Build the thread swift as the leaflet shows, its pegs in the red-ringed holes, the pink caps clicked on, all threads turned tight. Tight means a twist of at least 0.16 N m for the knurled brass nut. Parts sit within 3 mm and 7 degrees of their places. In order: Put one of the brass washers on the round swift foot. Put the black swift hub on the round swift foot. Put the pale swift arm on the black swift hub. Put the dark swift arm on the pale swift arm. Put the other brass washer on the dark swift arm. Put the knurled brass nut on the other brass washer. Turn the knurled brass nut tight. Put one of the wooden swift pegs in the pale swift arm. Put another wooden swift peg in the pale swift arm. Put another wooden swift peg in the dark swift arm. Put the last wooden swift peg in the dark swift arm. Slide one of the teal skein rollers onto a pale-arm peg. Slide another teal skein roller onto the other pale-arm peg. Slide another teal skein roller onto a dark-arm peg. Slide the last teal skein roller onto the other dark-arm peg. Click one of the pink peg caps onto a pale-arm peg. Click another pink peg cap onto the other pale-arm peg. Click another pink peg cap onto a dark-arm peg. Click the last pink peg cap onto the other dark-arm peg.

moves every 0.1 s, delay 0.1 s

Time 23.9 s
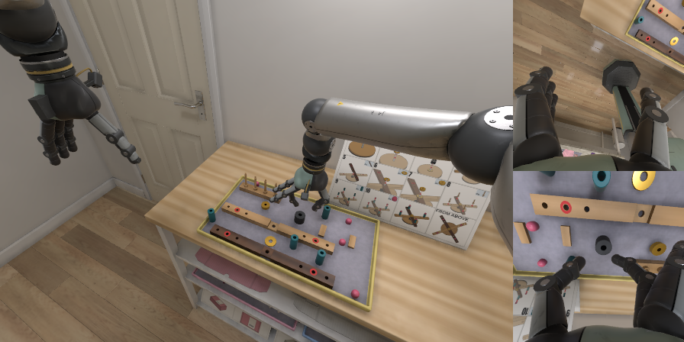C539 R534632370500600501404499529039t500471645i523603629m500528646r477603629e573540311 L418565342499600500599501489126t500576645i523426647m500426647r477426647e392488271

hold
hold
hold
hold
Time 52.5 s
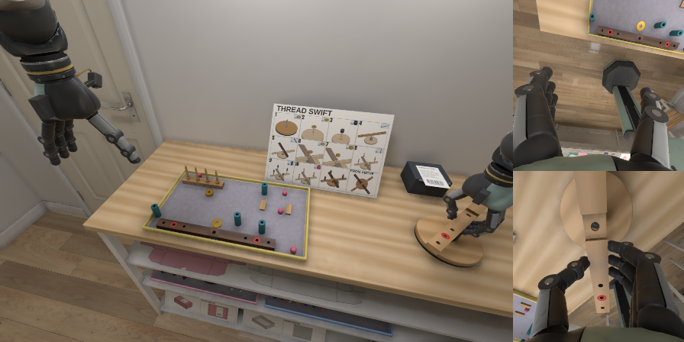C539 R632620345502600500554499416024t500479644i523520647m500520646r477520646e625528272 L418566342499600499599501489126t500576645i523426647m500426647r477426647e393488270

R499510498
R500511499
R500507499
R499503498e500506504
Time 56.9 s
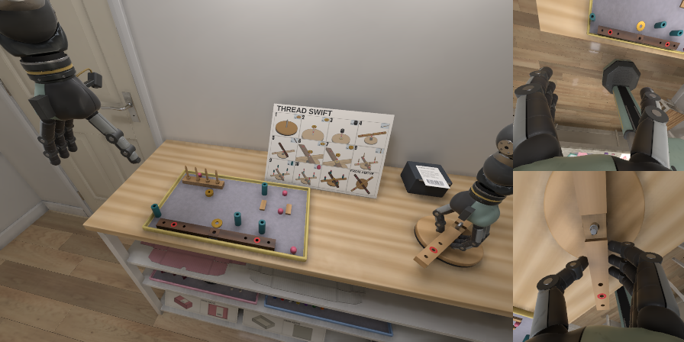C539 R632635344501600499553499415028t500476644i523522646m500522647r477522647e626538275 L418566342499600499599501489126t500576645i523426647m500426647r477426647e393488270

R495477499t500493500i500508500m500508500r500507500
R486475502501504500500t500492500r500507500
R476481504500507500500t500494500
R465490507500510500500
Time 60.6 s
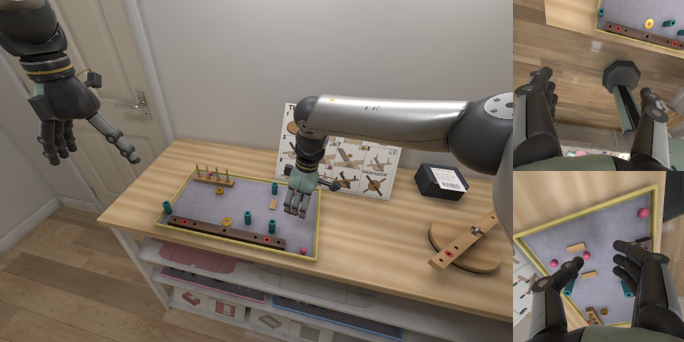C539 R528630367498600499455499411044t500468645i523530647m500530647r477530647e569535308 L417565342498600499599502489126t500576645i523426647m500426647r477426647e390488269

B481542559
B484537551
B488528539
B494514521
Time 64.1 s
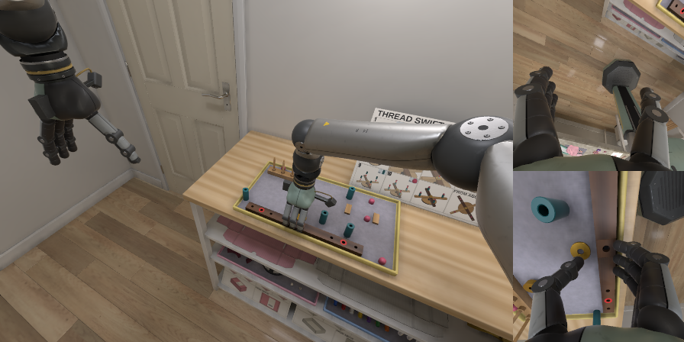C539 R530644366500600500454500411044t500468645i523530646m500530647r477530646e572543311 L418566342500600499599500489126t500576645i523426647m500426647r477426647e394488270

R506501508
R506501509m500499500
R506500508
R505498506i500498500m500498500
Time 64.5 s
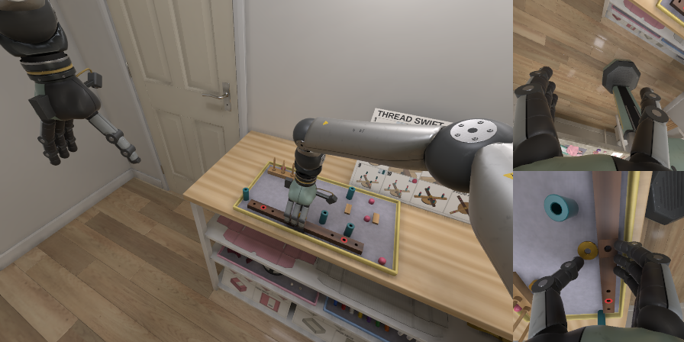C539 R531644370500600500454499411045t500468645i523531646m500531647r477531647e570544311 L418566342500600499599500489126t500576645i523426647m500426647r477426647e394488270

R501493502r500498500
R497487499
R488489498r500499500
R480494500m500501500
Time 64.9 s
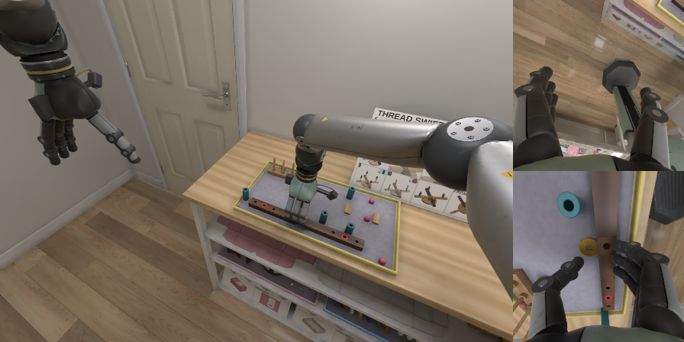C539 R532641371500600500454500411044t500468645i523530647m500530647r477530647e569543311 L418566342499600499599500489126t500576645i523426647m500426647r477426647e394488270

R480498501i500501500
R485499501
R493499500
hold
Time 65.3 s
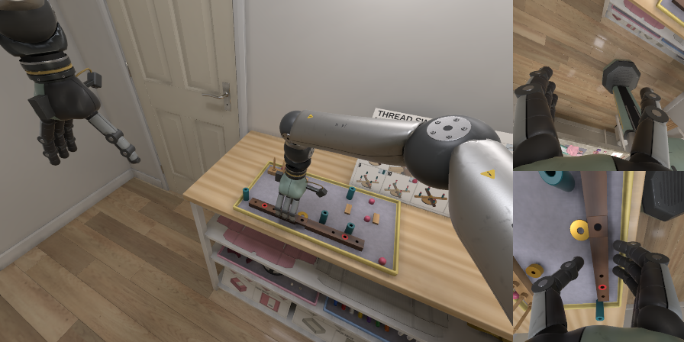C539 R524640372500600500454500411044t500468645i523530647m500530647r477529647e562544312 L418566342500600499599500489126t500576645i523426647m500426647r477426647e394488270

R502499498
hold
R501501498t500501500i500498500m500498500r500498500
R500508498i500499500m500499500r500499500
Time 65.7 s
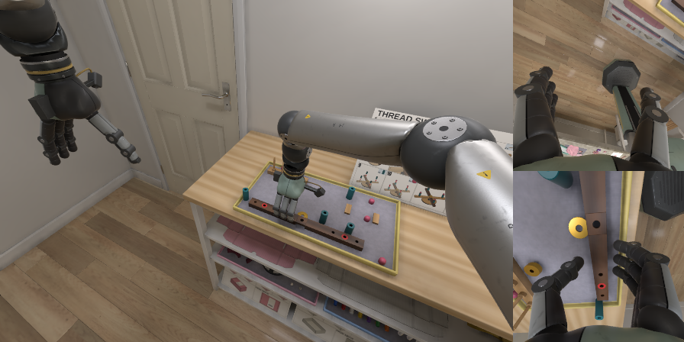C539 R523640372500600500454500411045t500468645i523530647m500530647r477529647e561544312 L418566342499600499599500489126t500576645i523426647m500426647r477426647e394488270

R500514497t500507499i500496499m500496499r500496499
R500514497t500502500i500498500m500498500r500499500
R501511498t500504500i500498500m500497500r500497500
R501505499t500509498i500495499m500495499r500495499
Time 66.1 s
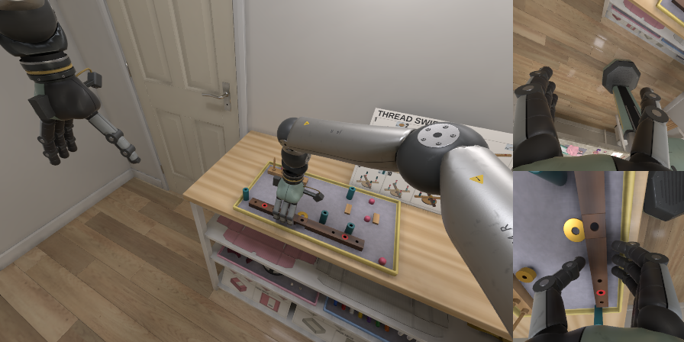C539 R523645372500600500454500411039t500472644i523528646m500528646r477527646e561547312 L418566342500600499599500489126t500576645i523426647m500426647r477426647e394488270

Rt500499500i500500501m500500501r500501500
Ri500501500m500501500r500502500
Rt500495502
Rt500500501i500498500m500498500r500499500
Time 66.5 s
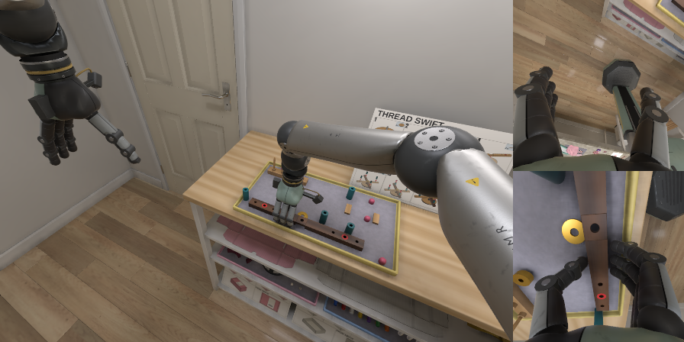C539 R523647372500600500454500411035t500474644i523526647m500526647r477526646e561548312 L418566342500600499599500489126t500576645i523426647m500426647r477426647e394488270

R501500499t500505500i500494500m500494500r500494500
R501501499t500509500i500491500m500491500r500491500
Rt500505500i500495500m500495500r500496500
Rt500504500i500495500m500495500r500496500
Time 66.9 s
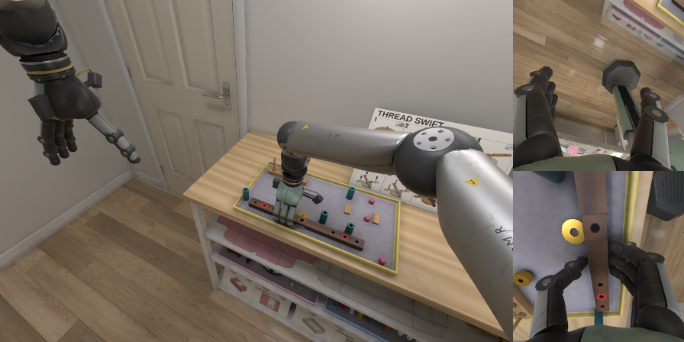C539 R523647372500600500454500411030t500475645i523523646m500522647r477523646e560548312 L418566342500600499599500489126t500576645i523426647m500426647r477426647e394488270

Rt500504498i500498499m500498499r500498499
Rt500514495i500493498m500493498r500493498
Rt500523490i500489496m500488496r500489496
R501498498t500525489i500487495m500487495r500488496
R500491496m500486495r500487496
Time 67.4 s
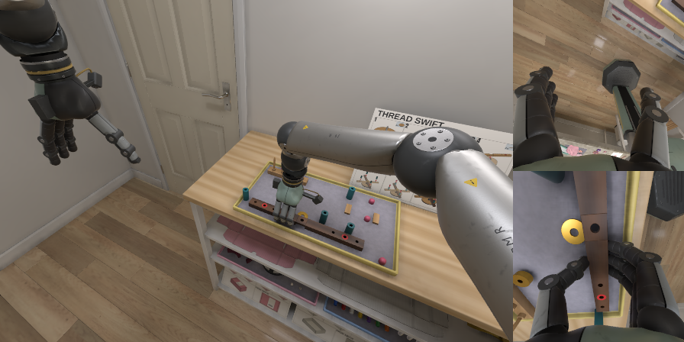C539 R523647372500600500454500411025t500478644i523520646m500520647r477520646e560548312 L418566342500600499599500489126t500576645i523426647m500426647r477426647e394488270

R500483494t500523490
R505479491501501500500
R512477489500502500500
R523474483500503500500e529480493
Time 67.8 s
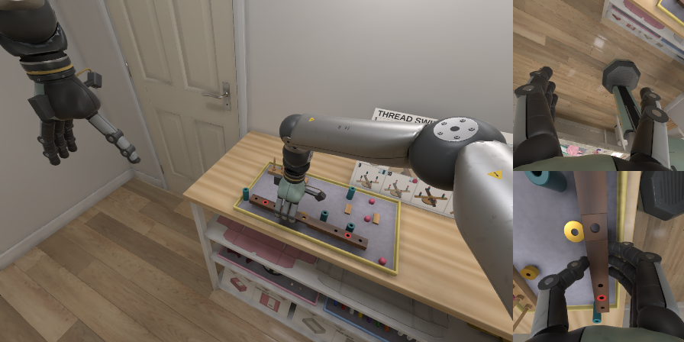C539 R524640369500600501453501412024t500478644i523520646m500520646r477520646e564544312 L418566342500600499599500489126t500576645i523426647m500426647r477426647e394488270

R534472478500505500500e542477488
R545474477499506500500e547481484
R551478479499506500500e547485481
R556484482499507500500e545491480
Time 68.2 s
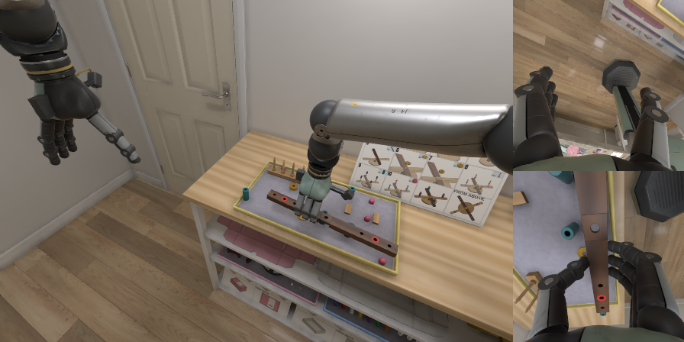C539 R540629361500600501447501415024t500478644i523520646m500520646r477520646e582535306 L418566342500600499599500489126t500576645i523426647m500426647r477426647e394488270

R558489486499507500500e542494478
R560492488499507500500e538498478
R560492489500507500500e534499478
R559492489500507500500e531498477
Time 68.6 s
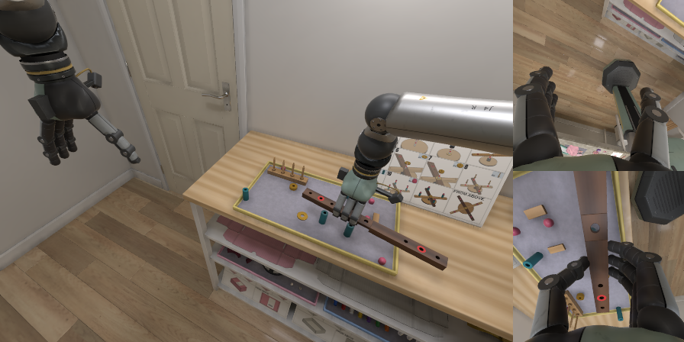C539 R566625356499600501438500422024t500478644i523520646m500520646r477520646e602532296 L418566342500600499599500489126t500576645i523426647m500426647r477426647e393488270

R559492488499507500500e527498477
R559492488499507500500e524499478
R558493489500507499500e521500479
R559492490500507499500e518501481
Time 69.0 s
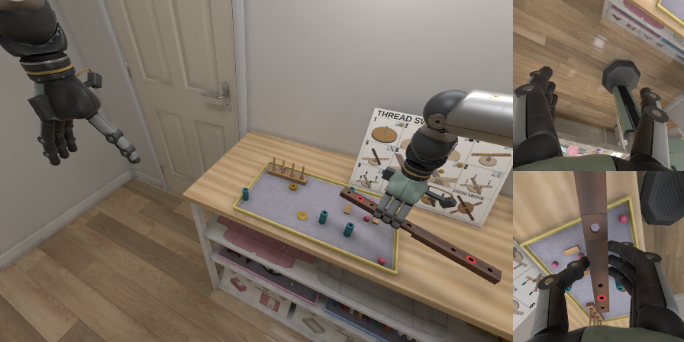C539 R592622351499600500430500429024t500478644i523520646m500520646r477520646e616531285 L418566342499600499599500489126t500576645i523426647m500426647r477426647e393488270

R559492489500507499500e516502482
R559492489500507500500e513501484
R558493489500507500500e510501487
R556492489500507499500e507501491
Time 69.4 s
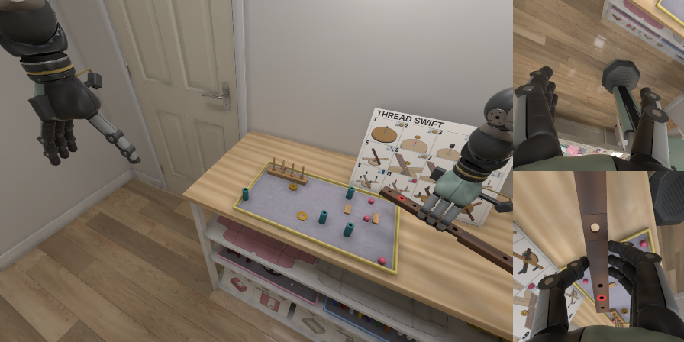C539 R618619347499600501423499437024t500478644i523520646m500520646r477520646e624531275 L418566342499600499599500489126t500576645i523426647m500426647r477426647e393488270

R554493489500507499500e504501495
R546493491500506499500
R536494493500504499500
R525495495500503499500
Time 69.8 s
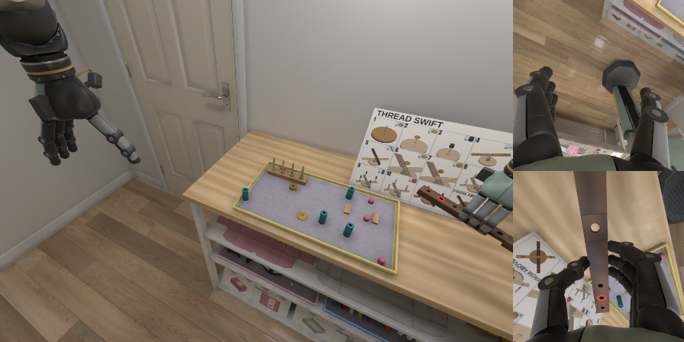C539 R641616343499600501417500444024t500478644i523520646m500520646r477520646e627532271 L418566342499600499599501489126t500576645i523426647m500426647r477426647e393488270

R514497496
R506497498500501499500
hold
hold
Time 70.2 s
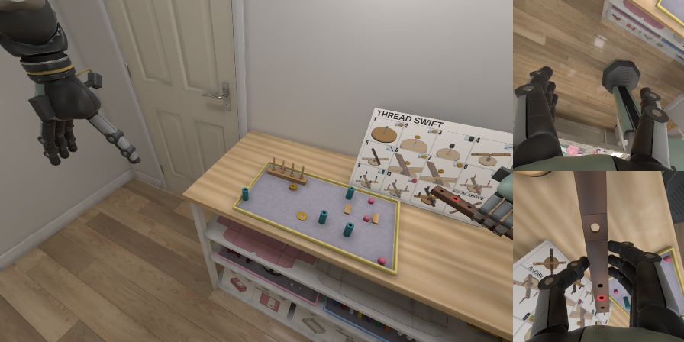C539 R647616342499600501416500446024t500478644i523520646m500520646r477520646e627532271 L418566342499600499599501489126t500576645i523426647m500426647r477426647e393488270

R499499499
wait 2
R498498499
R497498499
hold
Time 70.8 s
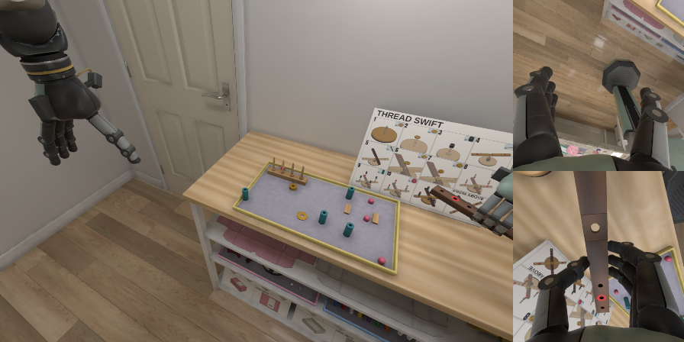C539 R647616342500600501415500447024t500478644i523520646m500520646r477520646e627532271 L418566342499600499599501489126t500576645i523426647m500426647r477426647e393488270

hold
hold
B503498496
B512493484
B525485468
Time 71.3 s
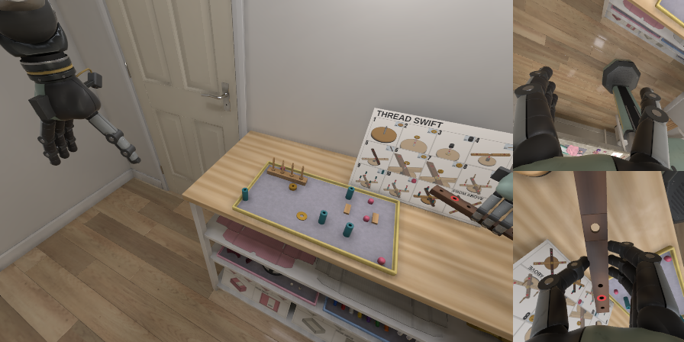C539 R647615343500600501416500447024t500478644i523520646m500520646r477520646e628532272 L418566342499600499599500489126t500576645i523426647m500426647r477426647e394488270

B535478454
R505505503499500501500 B541473445
B543472443
B540474448
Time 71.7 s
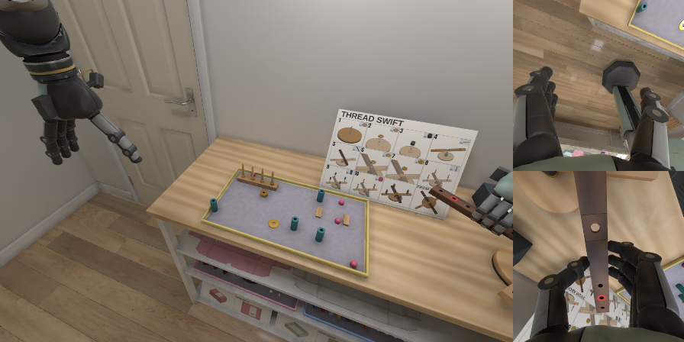C539 R647616343500600500416500447024t500478644i523520646m500520646r477520646e628533272 L418566343500600499599500489126t500576645i523426647m500426647r477426647e395488271

B531480459
B519487473
B507495489
hold
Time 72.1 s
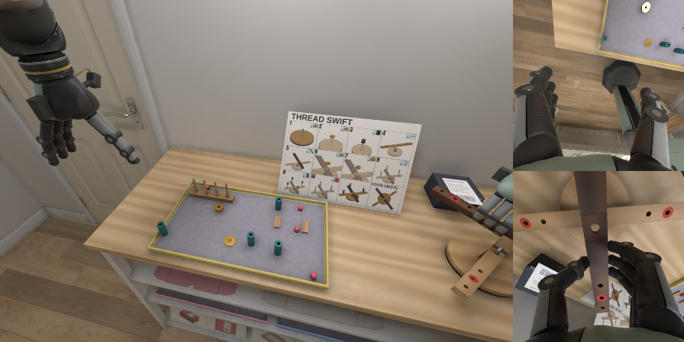C539 R646617341499600500416499447024t500478644i523520646m500520646r477520646e626532269 L417565341499600499599501489126t500576645i523426647m500426647r477426647e391488267

hold
hold
hold
hold
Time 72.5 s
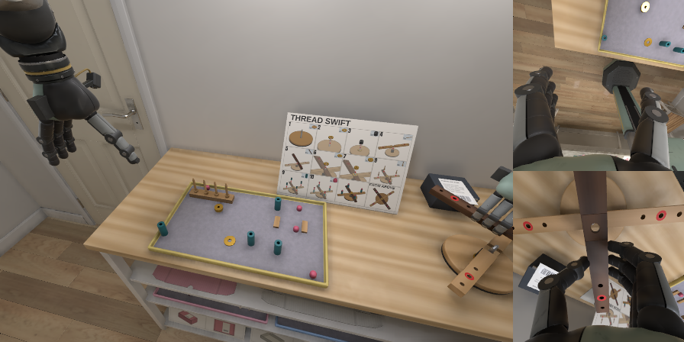C539 R647615343500600501416500446024t500478644i523520646m500520646r477520646e628532272 L418566342500600500599500489126t500576645i523426647m500426647r477426647e394488271

hold
hold
hold
hold
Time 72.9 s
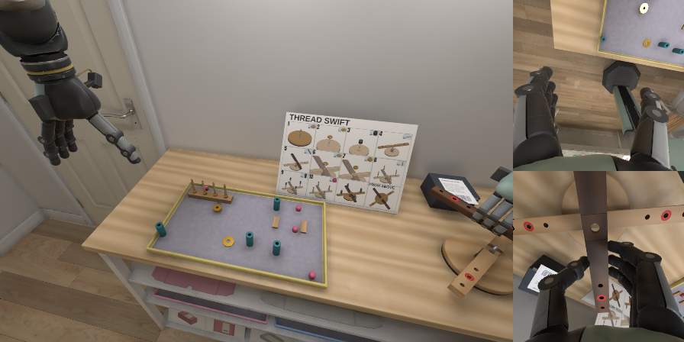C539 R646616342499600500416500446024t500478644i523520646m500520646r477520646e627532271 L418566342499600499599501489126t500576645i523426647m500426647r477426647e393488270

R499510501499500500500
R500521503498500500500
R500521502498500500500
R499516500
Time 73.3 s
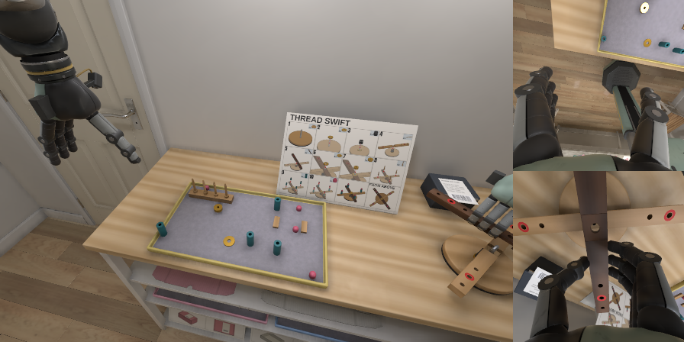C539 R646620343499600499416499446024t500478644i523520646m500520646r477520646e626535274 L418566342499600499599501489126t500576645i523426647m500426647r477426647e393488270

R499511499
R499508497
R499504498
hold
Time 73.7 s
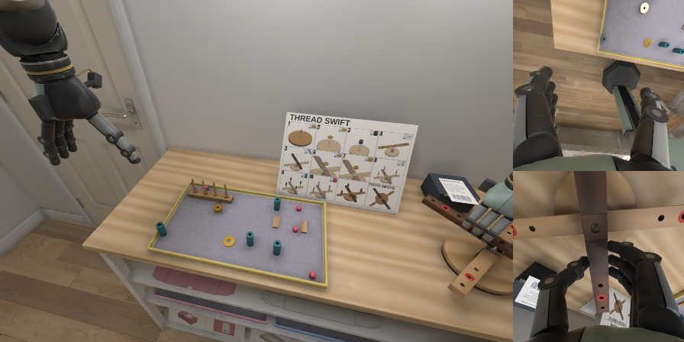C539 R646627343499600498416498447024t500478644i523520646m500520646r477520646e626538275 L418566342499600499599501489126t500576645i523426647m500426647r477426647e393488270

hold
hold
hold
hold
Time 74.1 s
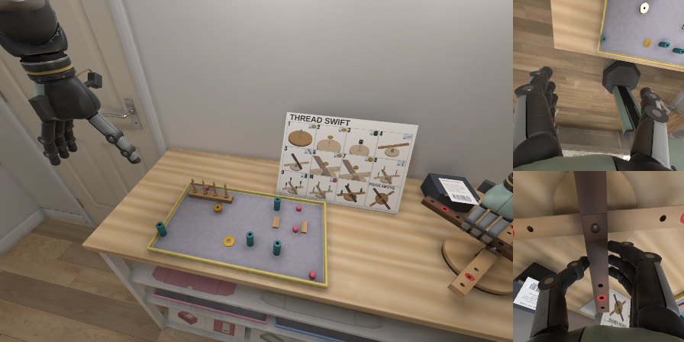C539 R646627343499600499416498446024t500478644i523520646m500520646r477520646e626538275 L418566342499600499599501489126t500576645i523426647m500426647r477426647e393488270

hold
R500498498
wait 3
R499499499499500500500
R498501500
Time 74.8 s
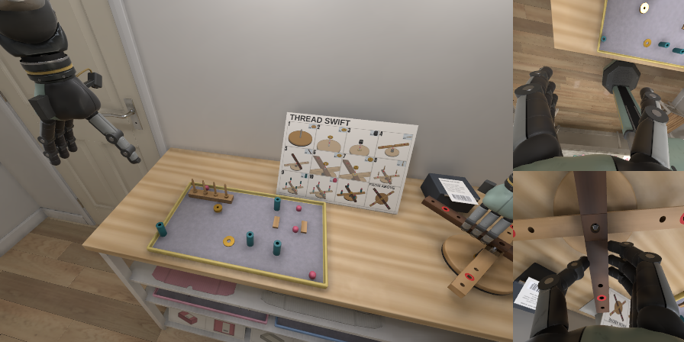C539 R647627343499600499416498447024t500478644i523520646m500520646r477520646e626538275 L418566342499600499599501489126t500576645i523426647m500426647r477426647e393488270

R498505500
R499508499t500522491i500486495m500486495
R499508498
R499506498
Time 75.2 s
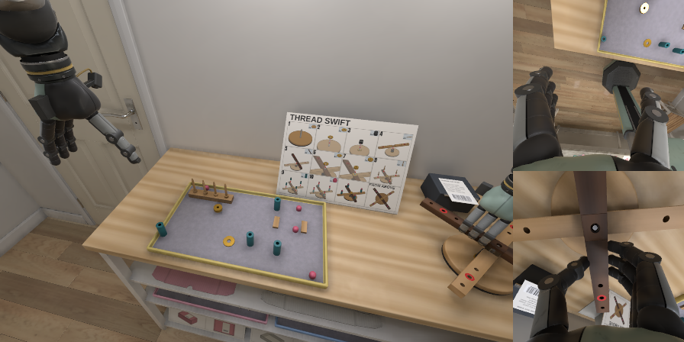C539 R647630343499600498416498447024t500478644i523520646m500520646r477520646e626539276 L418566342499600499599501489126t500576645i523426647m500426647r477426647e393488270

hold
R499500499
hold
hold
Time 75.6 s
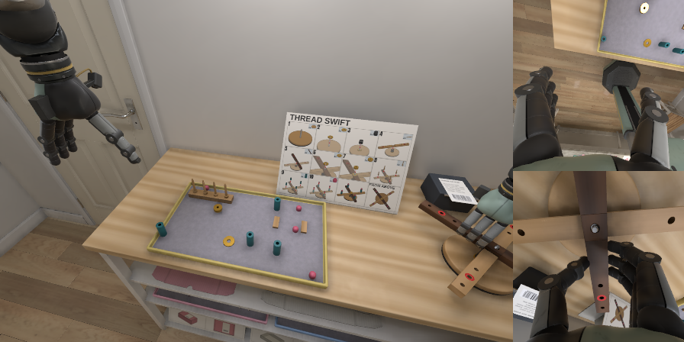C539 R647632343499600498416498447024t500478644i523520646m500520646r477520646e626540276 L418566342499600499599501489126t500576645i523426647m500426647r477426647e393488270

hold
R499499499
R499501499
R499503499
R499502499
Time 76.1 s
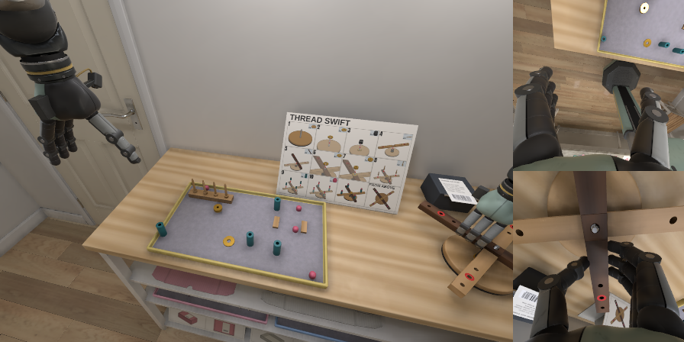C539 R646633343499600498416498446024t500478644i523520646m500520646r477520646e626541276 L418566342499600499599501489126t500576645i523426647m500426647r477426647e393488270

hold
hold
R499501498t500517494i500490497m500489496r500490497
R499503498t500506498i500496499m500496499r500497499
R499502499t500499500i500501500m500501500r500501500
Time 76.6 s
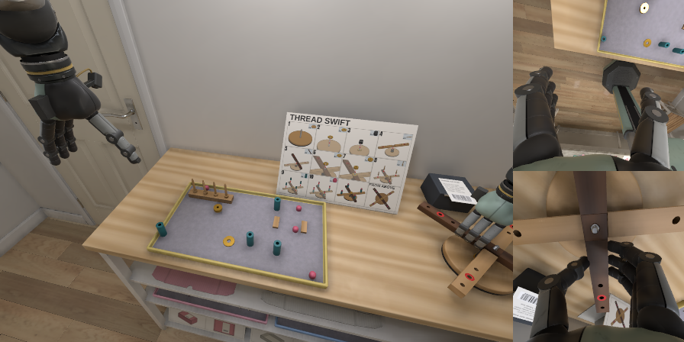C539 R646634343499600498416498446024t500478644i523520646m500520646r477520646e626541276 L418566342499600499599501489126t500576645i523426647m500426647r477426647e393488270

R499500499
Ri500501500m500501500r500501500
R499497499t500499500i500501500m500501500r500501500
R498487499t500497500i500503500m500503500r500503500
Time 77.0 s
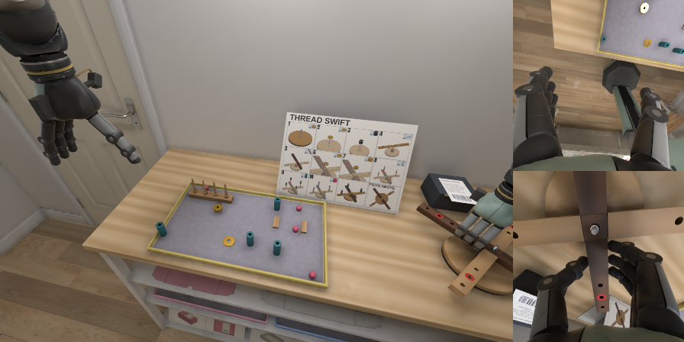C539 R646635343499600498416498447028t500476644i523522646m500522647r477522646e626542277 L418566342499600499599501489126t500576645i523426647m500426647r477426647e393488270

R495477499t500493500i500507500m500508500r500508500
R485475499t500492500i500507500r500507500
R473480500500499500500t500494500
R462489502501498500500t500497500
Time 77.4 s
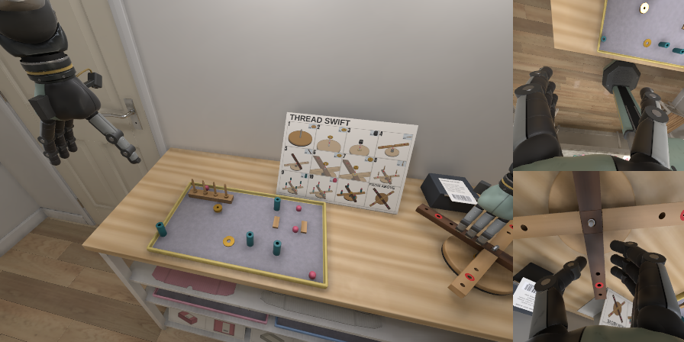C539 R644627344499600498415498447039t500471644i523527647m500528647r477528646e626538275 L418566342499600499599501489126t500576645i523426647m500426647r477426647e393488270

R455498503500498500500e497494502
R447502504500497500500
R441502504500497500500
R440502504500497501500
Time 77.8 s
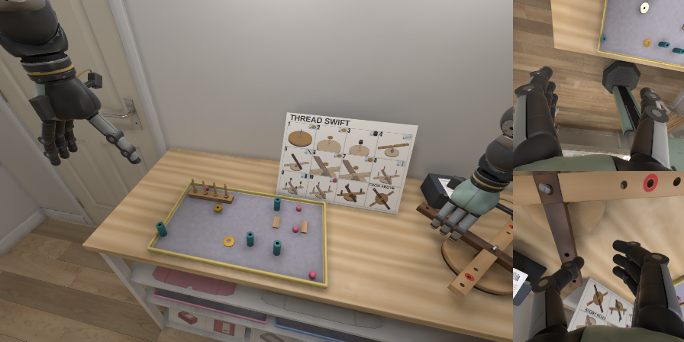C539 R624626345500600499418499443044t500469644i523530647m500530647r477530646e626535275 L418566342499600499599501489126t500576645i523426647m500426647r477426647e393488270

R439502504500497501500
R440502504501497500500e483497519
R439502504501497500500e478490521
R439502504500497500500e474490524
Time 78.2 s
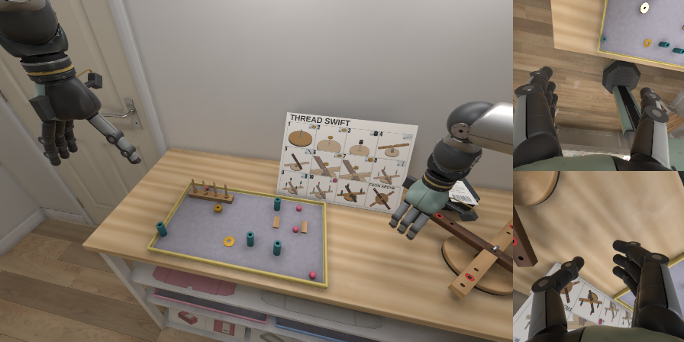C539 R598627348500600499420499440044t500469644i523530647m500530647r477530646e621535281 L418566342499600499599501489126t500576645i523426647m500426647r477426647e393488270

R440502504500497500500e473494524
R441502504
R441502504500498501500
R442502504501497501500
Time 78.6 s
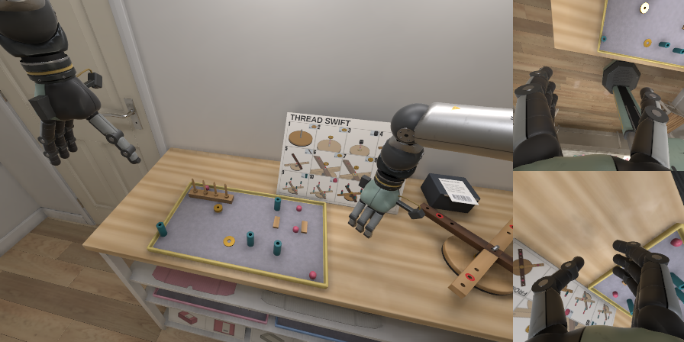C539 R571628350500600499422500437044t500469644i523530647m500530647r477530646e609532291 L418566342499600499599500489126t500576645i523426647m500426647r477426647e394488270

R445502504501497500500
R452502502500497500500e467501519
R462501502e472500514
R474500501
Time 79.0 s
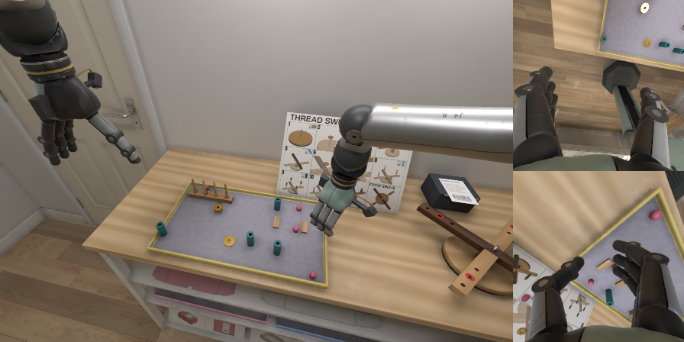C539 R547629351500600500425500434044t500469644i523530647m500530647r477530646e595532301 L418566342499600499599501489126t500576645i523426647m500426647r477426647e394488270

R485500500501499501500
R494500499
hold
R501499499500500500500
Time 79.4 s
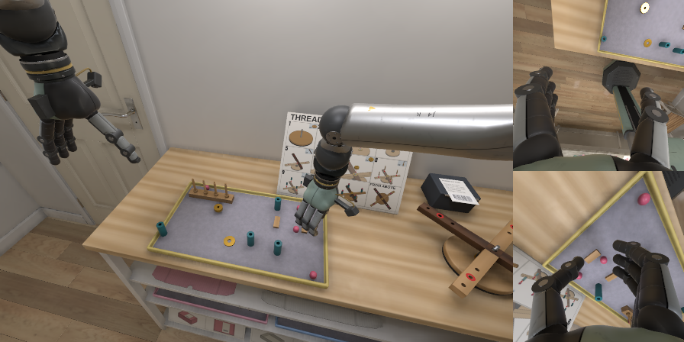C539 R539629352500600500426500433044t500469644i523530647m500530647r477530646e590533303 L418566342500600499599500489126t500576645i523426647m500426647r477426647e394488270

hold
Ri500501500r500501500
Rt500493503i500510502m500506502r500511503
Rt500479505i500531502m500520504r500534502
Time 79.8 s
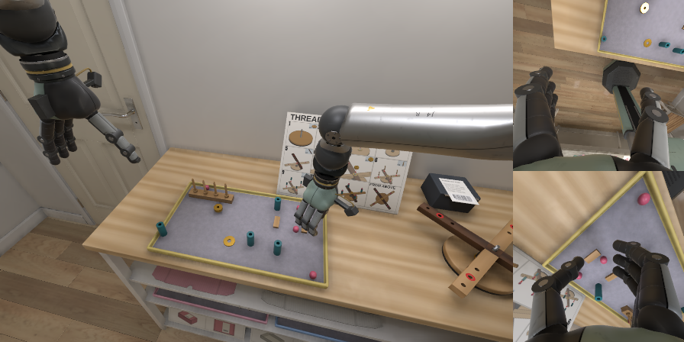C539 R539629352500600500426500433044t500469644i523530647m500530647r477530646e590533303 L418566342500600499599500489126t500576645i523426647m500426647r477426647e394488270

Rt500464503i500550496m500534502r500554494
Rt500465499i500559484m500536498r500559483
Rt500471496i500539486m500527496r500538485
Rt500484496i500522488
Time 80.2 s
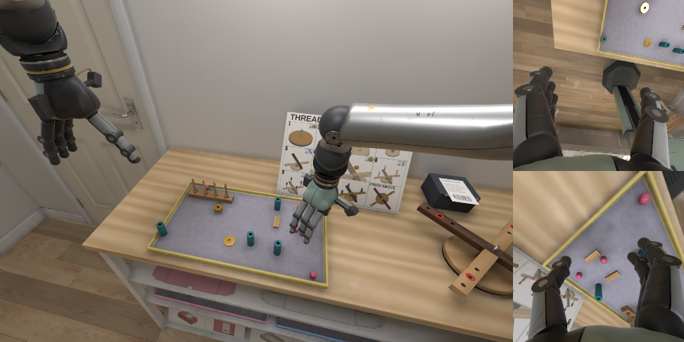C539 R539629352500600500426500433101t500441649i523575646m500559650r477579645e590533303 L418566342499600499599500489126t500576645i523426647m500426647r477426647e394488270

Rt500491497i500512491r500510492
Ri500509493
Rr500506495 B500501501
B498507510
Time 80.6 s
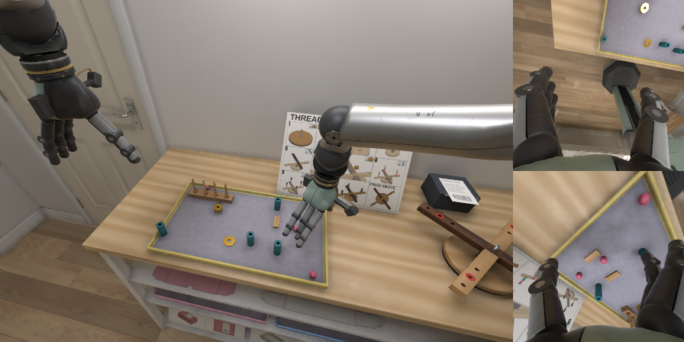C539 R539629352500600500426500433126t500426646i523600632m500573647r477600632e590533303 L418566342500600499599500489126t500576645i523426647m500426647r477426647e394488270

B493519527
B488532543
B484540554
B483543558
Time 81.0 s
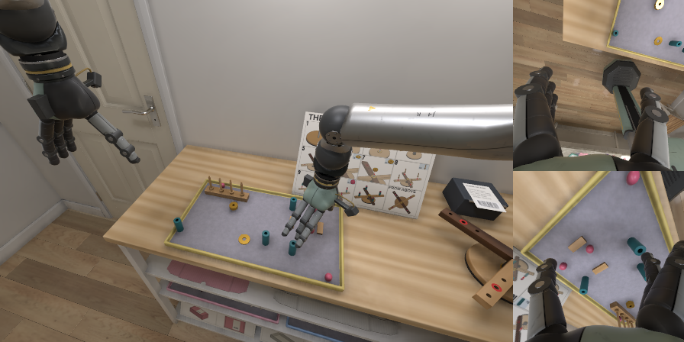C539 R537630352498600500426499433126t500424645i523603629m500574647r477603629e586532302 L417565342498600499599502489126t500576645i523426647m500426647r477426647e390488269

B484540555
B488532545
B492520529
hold
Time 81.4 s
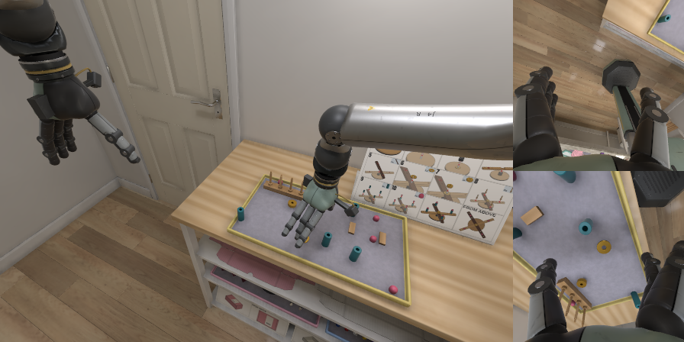C539 R540629352500600500426500432126t500424645i523603629m500574647r477603629e593533303 L419566342500600499599499489126t500576645i523426647m500426647r477426647e397488270

hold
hold
hold
hold
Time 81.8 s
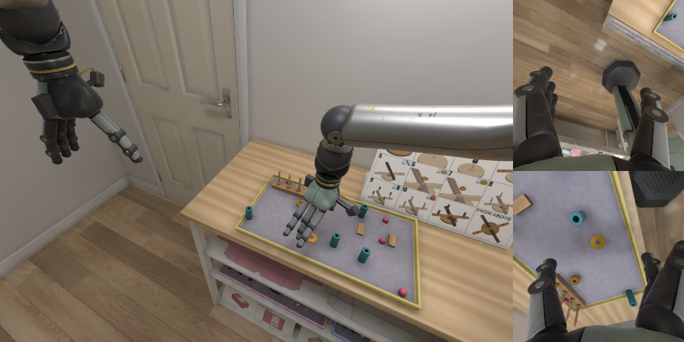C539 R539630352499600500426499433126t500424645i523603629m500574647r477603629e589533303 L419565342499600499599501489126t500576645i523426647m500426647r477426647e393488270

hold
hold
hold
hold
